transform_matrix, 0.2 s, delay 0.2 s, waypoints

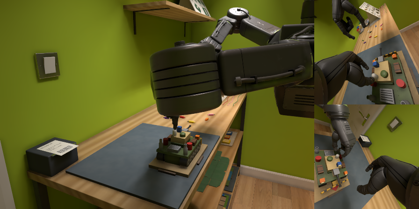R 432 -31 212, 0 0 -100, 83 56 0, 29, tips 12 10 104, 13 68 106, 5 37 63, -8 33 55, -18 33 50. L 420 99 142, 4 -7 -100, -50 86 -9, 14, tips 12 -20 105, 13 -58 106, 5 -36 62, -8 -34 56, -18 -33 50. Base. Camera 142 760 411, 44 -85 -27, -89 -46 -2
right matrix: -0.555 0.832 0.004 0.432 0.832 0.555 0.002 -0.031 0.000 0.004 -1.000 0.212; gripper: 0.029; thumb: 0.012 0.010 0.104; index: 0.013 0.068 0.106; middle: 0.005 0.037 0.063; ring: -0.008 0.033 0.055; little: -0.018 0.033 0.050
left matrix: -0.865 -0.500 0.044 0.420 -0.502 0.862 -0.075 0.099 -0.001 -0.087 -0.996 0.142; gripper: 0.014; thumb: 0.012 -0.020 0.105; index: 0.013 -0.058 0.106; middle: 0.005 -0.036 0.062; ring: -0.008 -0.034 0.056; little: -0.018 -0.033 0.050
base: 0.000 0.000 0.000

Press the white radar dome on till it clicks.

right matrix: -0.557 0.831 0.005 0.433 0.831 0.557 0.000 -0.030 -0.003 0.004 -1.000 0.212; ring: -0.008 0.034 0.055
left matrix: -0.865 -0.500 0.044 0.419 -0.502 0.862 -0.075 0.099 -0.001 -0.087 -0.996 0.136; middle: 0.005 -0.037 0.062; little: -0.017 -0.033 0.050
base: 0.001 0.000 0.001
